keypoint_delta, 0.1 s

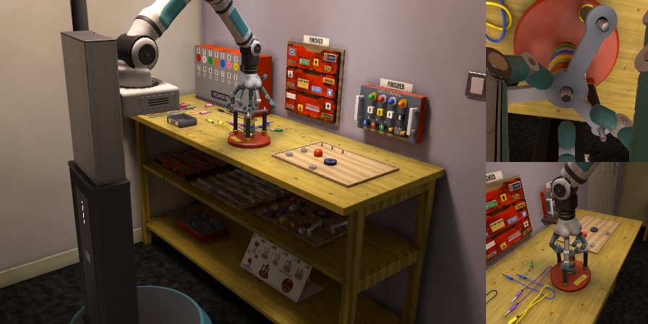R 34 551 2151, 0 100 0, -10 0 -99, 47, tips 0 -34 137, 102 -33 139, 19 25 134, -18 24 134, -95 -31 142. Base. Camera 704, 0 35 94, 100 -1 0

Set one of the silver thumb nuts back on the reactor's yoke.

R500479499502500519499500482t500491509i507498493m505509509r494509509l487496491 B500500500
